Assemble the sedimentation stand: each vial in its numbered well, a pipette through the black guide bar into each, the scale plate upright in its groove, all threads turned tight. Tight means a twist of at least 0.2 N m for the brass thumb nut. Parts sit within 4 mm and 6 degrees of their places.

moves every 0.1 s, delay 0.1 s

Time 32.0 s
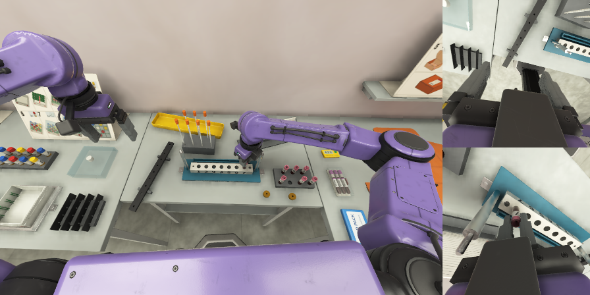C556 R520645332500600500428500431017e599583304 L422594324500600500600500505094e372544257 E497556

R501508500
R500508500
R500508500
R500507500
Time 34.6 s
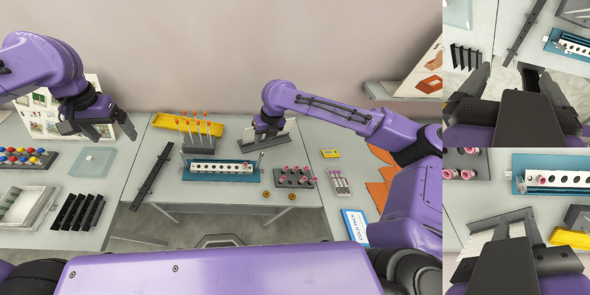C556 R540628349500600500400500491031e607572298 L422594324500600500600500505094e372544257 E497556

R561503499500536500500e532501465
R559504474500534499500
R555506457500533499500
R550511448500533499500
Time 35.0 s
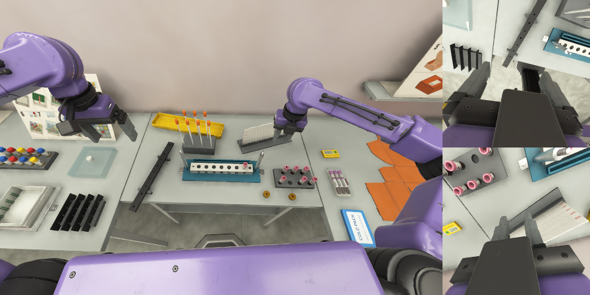C556 R558629345500600500404500528031e618572286 L422594324500600500600500505094e372544256 E497556

R545519446500534500500
R536528454500534500500
R526534465499532500500
R516534478499526500500
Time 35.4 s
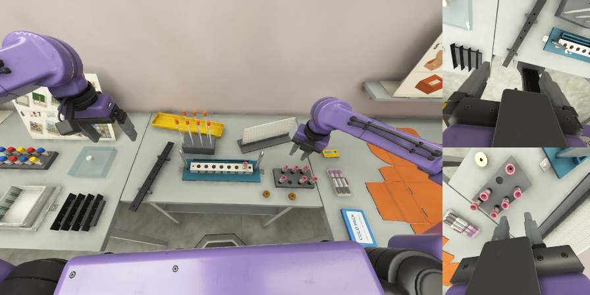C556 R571636331500600501420499560031e627574269 L422594324500600500600500505094e372544257 E497556

R508530489499518500500
R503521496500510500500
hold
hold
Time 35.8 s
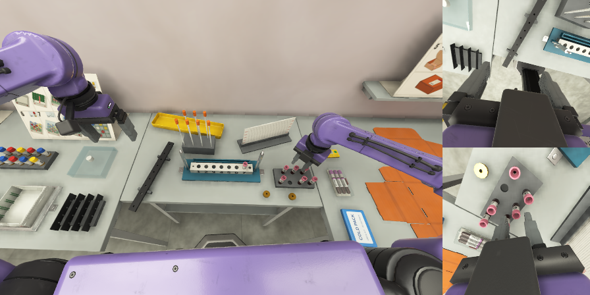C556 R573643328500600500430500572031e628575266 L422594324500600500600500505094e372544257 E497556

R500502499
hold
hold
hold
R500505500
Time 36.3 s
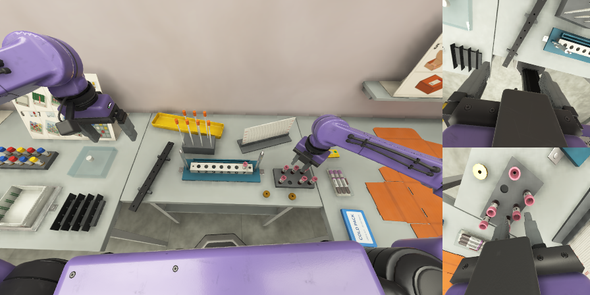C556 R573644328500600500431500572031e628575266 L422594324500600500600500505094e372544257 E497556

R500511500
R500517500
R500520501
R500516500
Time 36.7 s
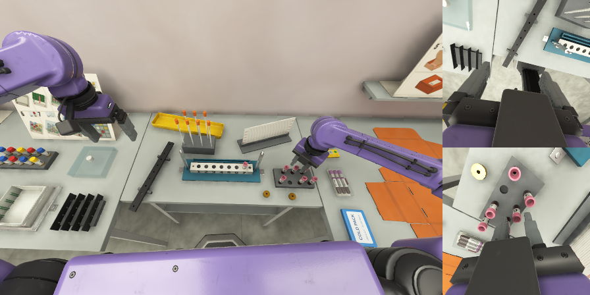C556 R573647328500600500431500572031e628576267 L422594324500600500600500505094e372544257 E497556

R500511500
R500505500
hold
hold
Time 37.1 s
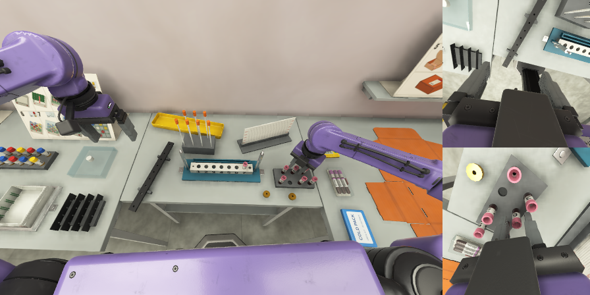C556 R573651328500600500431500572031e628576267 L422594324500600500600500505094e372544257 E497556

R500500500500500500482
hold
hold
hold
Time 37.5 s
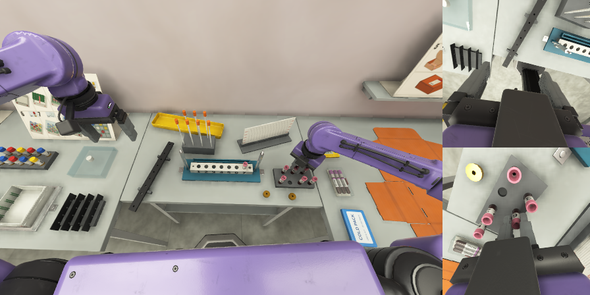C556 R573651328500600500431500572017e628576267 L422594324500600500600500505094e372544257 E497556

R500499500
R500493500500500500495
R499484500500501500500
R496468499500505500500
R491454497500511500500
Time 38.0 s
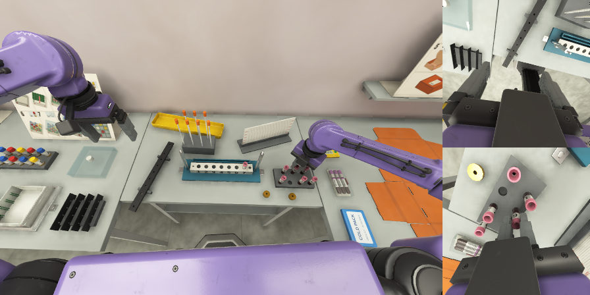C556 R573647328500600500432499573017e628575267 L422594324500600500600500505094e372544257 E497556

R479446491499516500500
R465445486499519500500e496491514
R450454480499520499500
R440465477499519499500
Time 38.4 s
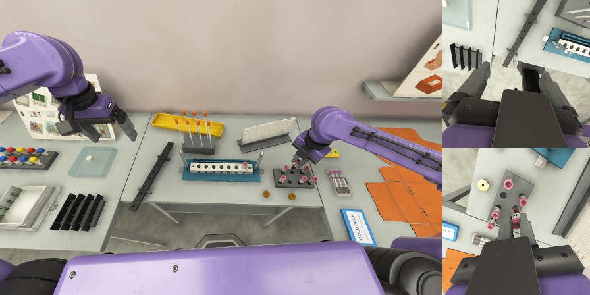C556 R566633326500600500444499583017e627573267 L422594324500600500600500505094e372544257 E497556

R432476478500519500500
R428484483500518500500
R426489496500518501500e459483561
R426492510499518501500e450484564
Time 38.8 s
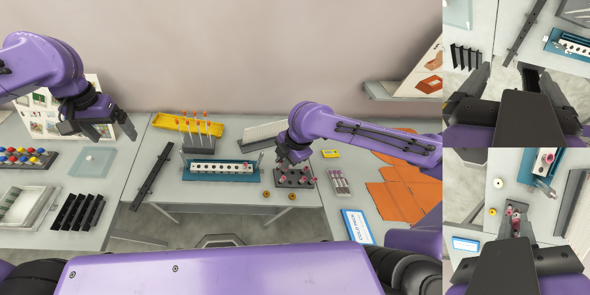C556 R543625320501600500464500593017e619568285 L422594324500600500600500505094e372544257 E497556

R428499523500519501500e445489561
R430507530500520501500e440494556
R439522529500521501500
R451535524501521501500
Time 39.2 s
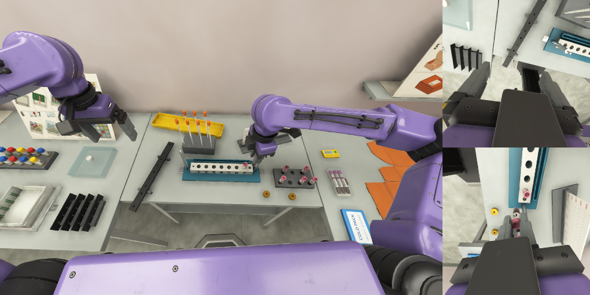C556 R524625326501600500481501598017e606565299 L422594324500600500600500505094e372544257 E497556

R467542517501518501500
R481542510501515501500e479518514
R491535506e491519507
R497526503
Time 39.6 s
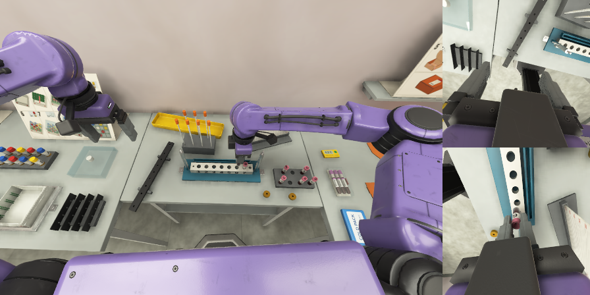C556 R514638331501600500501500600017e593569308 L422594324500600500600500505094e372544257 E497556

R499515501
hold
R500503500
hold
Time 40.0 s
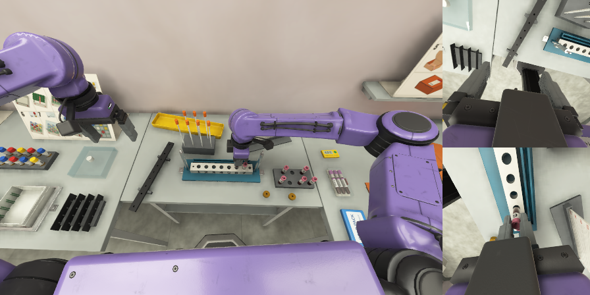C556 R513642331500600500502500600017e593572309 L422594324500600500600500505094e372544257 E497556

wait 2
R500501500
R500502500
R500505500
R500506500
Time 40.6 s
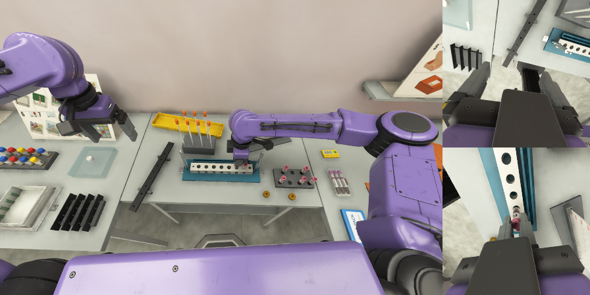C556 R513643331500600500502500600017e593572309 L422594324500600500600500505094e372544257 E497556

R500507500
R501508501
R501508500
R500508500
